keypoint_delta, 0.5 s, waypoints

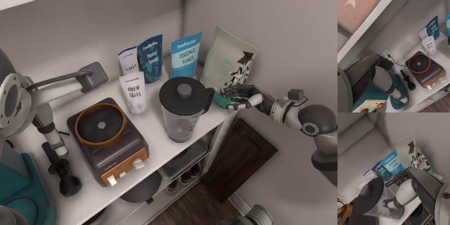R 172 434 356, -95 30 7, 13 19 97, 53, tips 13 7 104, 18 72 105, 3 72 105, -10 73 102, -24 75 92. L -168 254 154, 0 100 0, 61 0 -79, 81, tips 13 10 103, 18 -89 104, 3 -89 105, -11 -90 102, -24 -88 86. Camera 652, 1 82 58, 100 -1 0

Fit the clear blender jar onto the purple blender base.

R526616449499376563520362551i500500500m500500500r499501500l500501500
